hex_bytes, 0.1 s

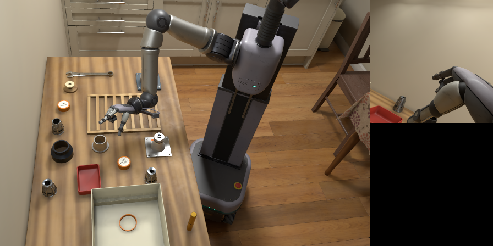R -134 1011 822, -43 49 -76, -65 -75 -12, 60, tips 13 -11 103, 13 88 104, 5 36 63, -8 34 56. Base. Camera 1164, 10 75 65, 99 -13 0

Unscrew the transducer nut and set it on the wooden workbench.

8307F67C48446FF8BE40D800800800800800800800800800800800800800800800
